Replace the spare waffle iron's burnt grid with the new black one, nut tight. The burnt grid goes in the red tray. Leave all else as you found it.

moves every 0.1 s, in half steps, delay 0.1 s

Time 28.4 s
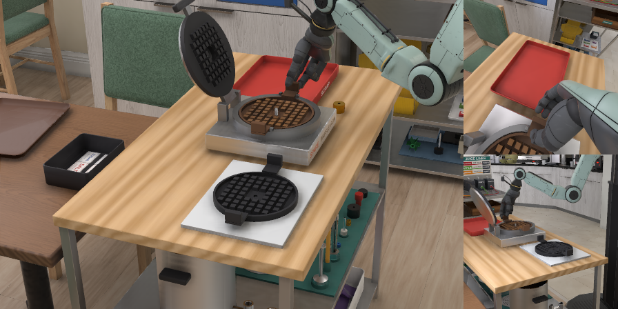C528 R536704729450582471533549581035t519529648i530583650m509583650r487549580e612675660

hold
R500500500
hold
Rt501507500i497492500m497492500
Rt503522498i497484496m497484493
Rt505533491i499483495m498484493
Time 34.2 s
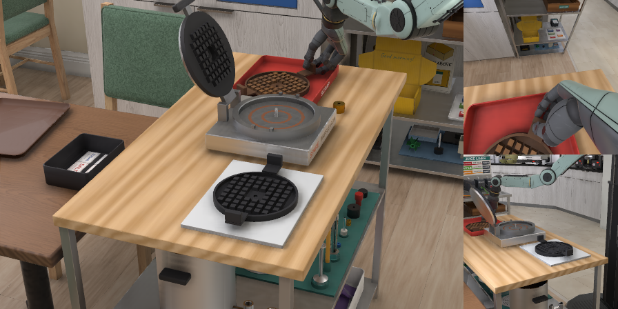C528 R554720796440580500568552551011t520542647i528570647m504575646r487549580e606651699

hold
hold
R500500500500498500500t503520492i499492497m501492497
Rt500501500i500499500m500499500
R501496499t500499500i500501500m500501500
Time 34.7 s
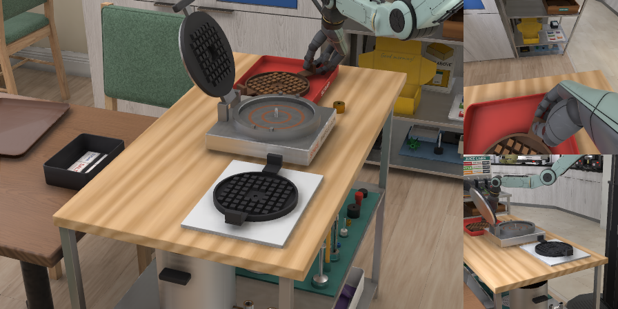C528 R554720796441581500569550552011t520542647i528570647m504575646r487549580e605651699

hold
Rt500500499i500501500m500501500
R501492499i500501500m500501500
R501462499500502500500t501498500i500503500m499503500
R498432496501500499500t501498500
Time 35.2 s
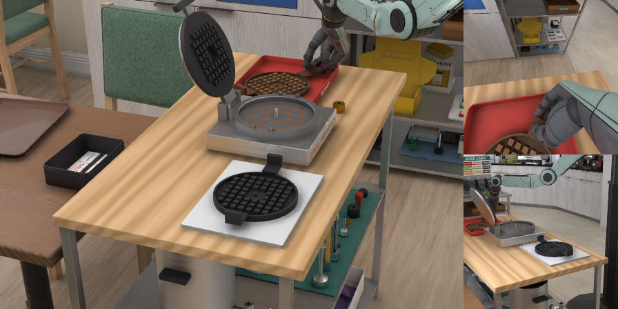C528 R554718796440580500568551552017t519540647i528573647m504578647r487549580e606651699

R490424485507494498500t500496501i501503501m501503501
R484432473516488498500t500494501i501504502m503503502
R477446461524482495500t499494501i502505502m503503502
R466470446534474494500m503502502
R457490432542468493500t500498501i501502501m502500501
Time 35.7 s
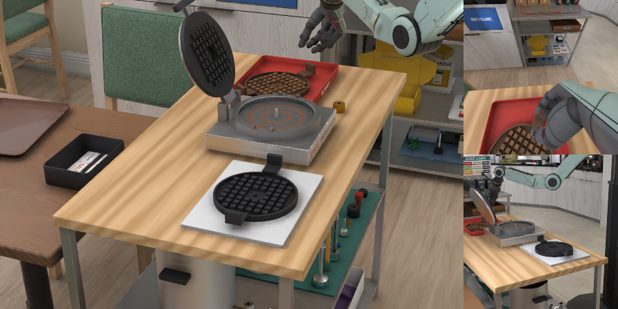C528 R550700790442581507564540566029t520533648i530579649m506582649r487549580e606658691

R453496425545466493500
R452494420547464492500m501498500
R453496416547462492500
R451498412545460491500
R450496408542460488500
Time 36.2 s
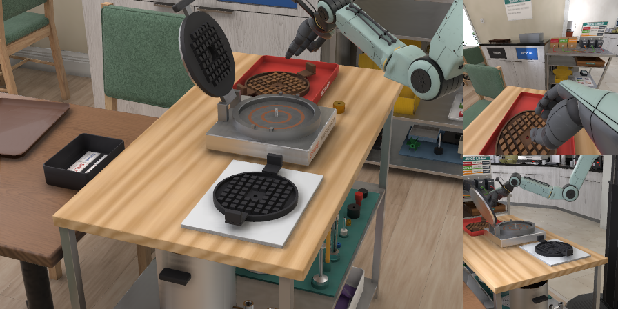C528 R538698770444580522538501593030t520531649i530580650m508581649r487549580e612674664

R450496405541458486500i500501500
R448498401539456485500
R448498395535456484500
R449498391534454482500
R449498388532452481500
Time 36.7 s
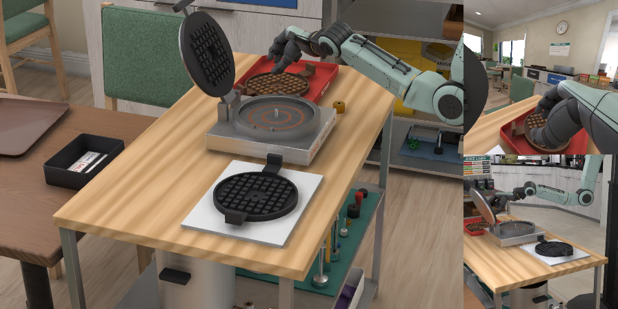C528 R524697743446579530497463593031t520531649i530581650m508581649r487549580e623681645

R449498385529452481500
R452498382526450478500
R453498378525450477500
R455498377522450477500
R458498376519448477500
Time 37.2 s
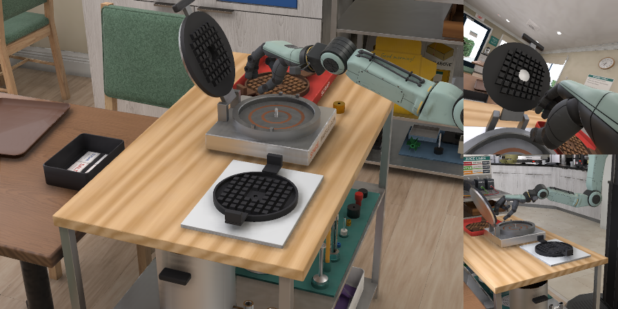C528 R510696707451583528445446564031t520531649i530581650m508581649r487549580e631682635

R462500375518448473500
R465500375516448471500
R466498376514448471500
R469500376512448470500
R473500378511448469500
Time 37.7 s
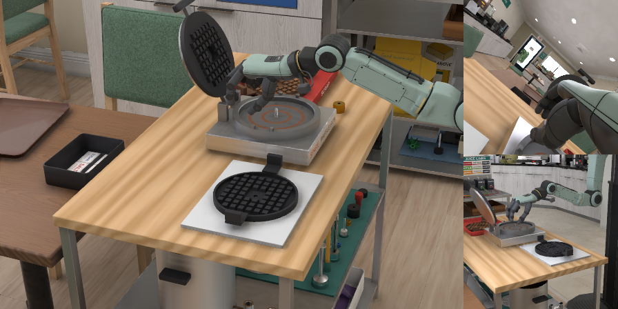C528 R501696673463591522411459521031t520531649i530581650m508581649r487549580e628682635

R476500380509448467500
R478500382509450467500
R480500384508450466500
R485500389508450463500
R488500391506452462500
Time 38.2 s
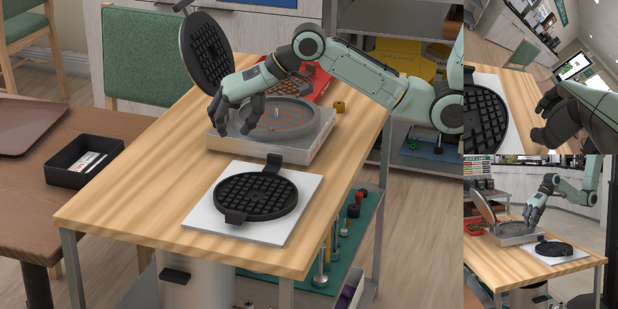C528 R496696642484597519404490474031t520531649i530581650m508581649r487549580e610679635

R489502393505454460500
R491502397505454460500
R492504401503456459500
R495504404503458456500
R497504411503460456500
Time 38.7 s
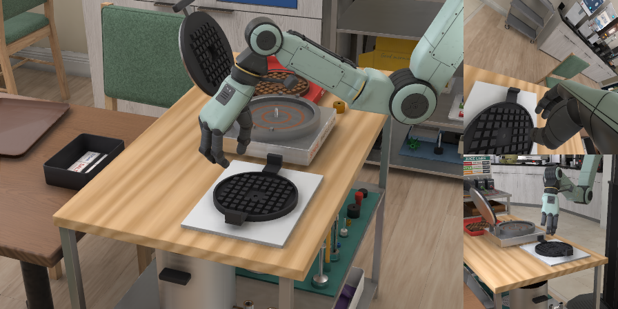C528 R495697617510597523423522440031t520531649i530581650m508581649r487549580e590671630

R497502419502464460500
R498502426501466465500
R500512436501470470500
R499526446502476474500
R500534456501482479500
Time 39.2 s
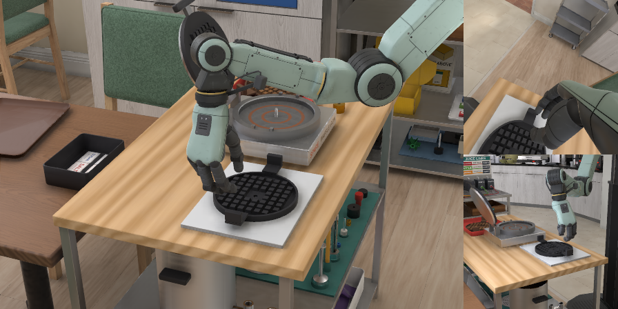C528 R495700595535587535461547421031t520531649i530581650m508581649r487549580e566653618

R501540476500490489500
R501540493
R500524500
hold
R500500500
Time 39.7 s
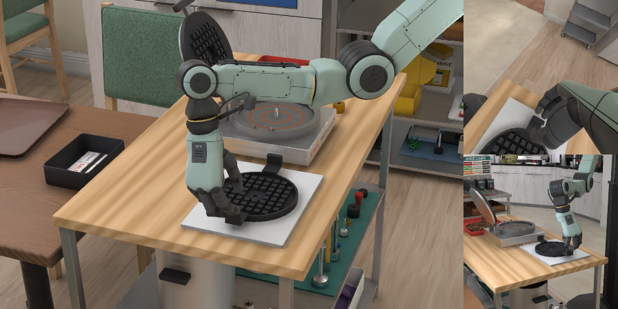C528 R496708592538585537467549419031t520531649i530581650m508581649r487549580e563649616

hold
hold
hold
hold
R499516504
R497534506
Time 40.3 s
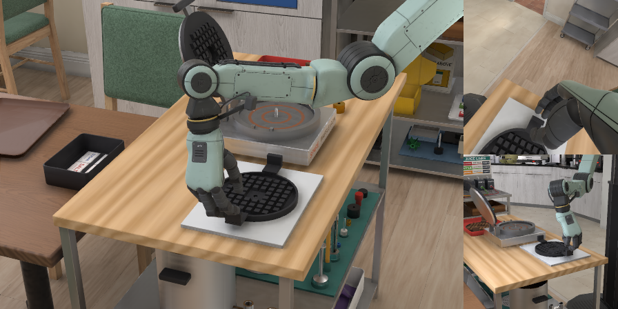C528 R496708592537585536467549419031t520531649i530581650m508581649r487549580e564650616

R497542503
R499540501
R500532500499500501500
R500522500
R500510500
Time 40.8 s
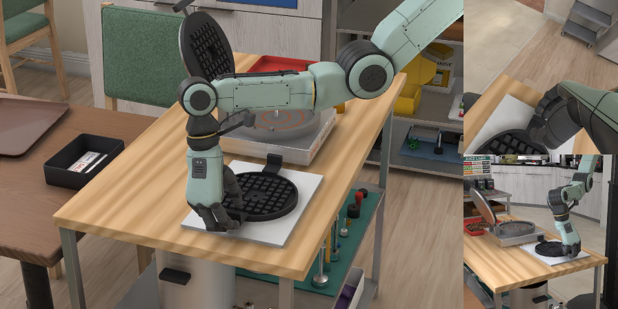C528 R495718593538585536467549419031t520531649i530581650m508581649r487549580e563649617

R500502500
hold
hold
Rt502520498i497492500m497489499
Rt505534490i498483495m498484493
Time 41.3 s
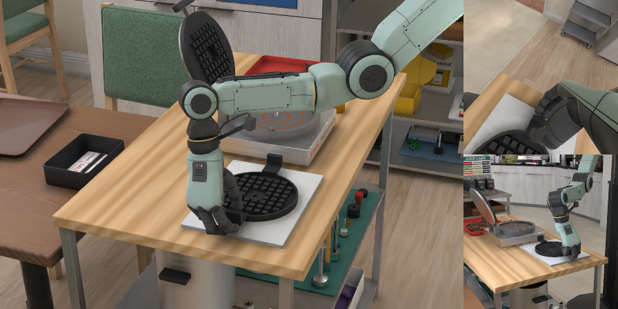C528 R495719593537585536467549419030t520532649i530581650m508580649r487549580e563650617

Rt506535487i498483495m499484493
Rt507537481i499484494m500484493
Rt507538479i499484493m499484492
Rt506537479
hold
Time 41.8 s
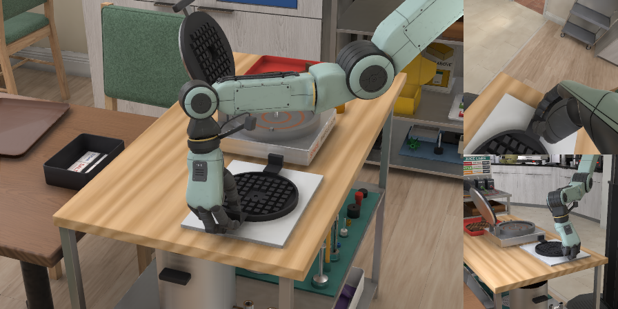C528 R495719593537586535467548419010t521546647i529574649m505576648r487549580e563650617

Ri498483494
Ri498482494
hold
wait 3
R503498500
hold
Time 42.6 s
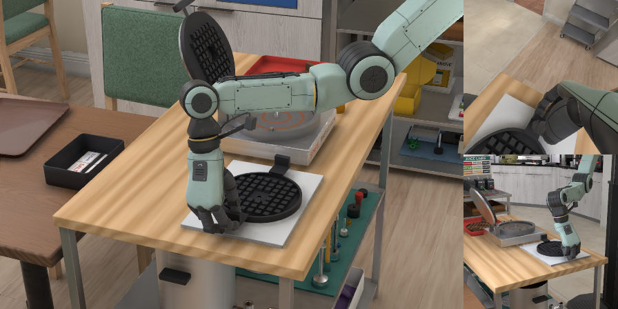C528 R495719593537586535466547418010t522546646i529574648m503575647r487549580e564650617

hold
hold
R500494500506500497500
R501490499508500497500
R501482499508500497500
R500474500508500497500
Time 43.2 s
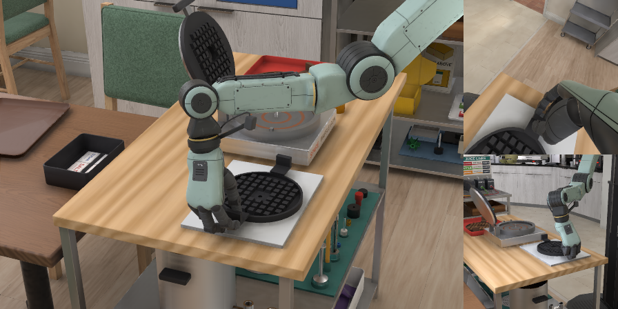C528 R495718593537585536467549419010t523546646i529575649m503575647r487549580e564650617

R500456500
R500438503506502497500
R496420516506510497500
R491418533506522497500
R488440553504536496500
